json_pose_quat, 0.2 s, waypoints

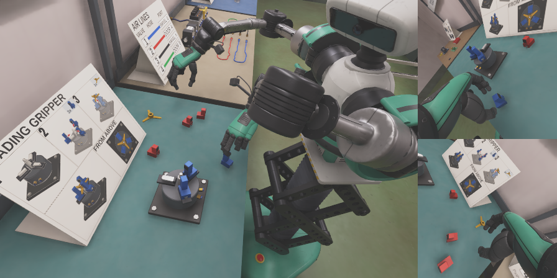R 512 -226 150, 1 1 -100, 92 39 1, 41, tips 15 19 125, 24 75 125, 6 75 125, -10 40 66, -22 39 60. L 331 20 86, 1 1 -100, -62 -79 -1, 41, tips 15 -19 124, 24 -75 125, 7 -75 126, -10 -40 66, -21 -39 60. Base. Camera 461 548 634, -7 -71 -70, -99 0 10
{"right": {"position": [0.512, -0.226, 0.150], "rotation": [0.003, 0.551, 0.835, 0.006], "gripper": 0.041, "thumb": [0.015, 0.019, 0.125], "index": [0.024, 0.075, 0.125], "middle": [0.006, 0.075, 0.125], "ring": [-0.010, 0.040, 0.066], "little": [-0.022, 0.039, 0.060]}, "left": {"position": [0.331, 0.020, 0.086], "rotation": [0.004, -0.945, 0.327, -0.001], "gripper": 0.041, "thumb": [0.015, -0.019, 0.124], "index": [0.024, -0.075, 0.125], "middle": [0.007, -0.075, 0.126], "ring": [-0.010, -0.040, 0.066], "little": [-0.021, -0.039, 0.060]}, "base": [0.000, 0.000, 0.000]}

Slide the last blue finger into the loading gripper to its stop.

{"right": {"index": [0.024, 0.074, 0.125], "little": [-0.021, 0.039, 0.060]}, "left": {"position": [0.334, 0.024, 0.065], "rotation": [0.004, -0.949, 0.316, -0.001], "middle": [0.007, -0.076, 0.126], "little": [-0.021, -0.039, 0.059]}}
